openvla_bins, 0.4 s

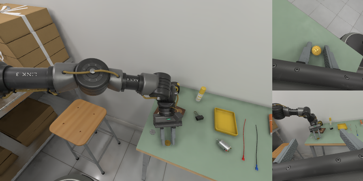R 121 326 149, 14 -67 73, 99 7 -12, 110. L 136 220 558, 6 99 8, -100 7 -4, 31. Camera 1374, -2 -69 -72

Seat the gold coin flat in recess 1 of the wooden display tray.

128 128 128 128 128 128 255 127 128 128 127 128 128 59
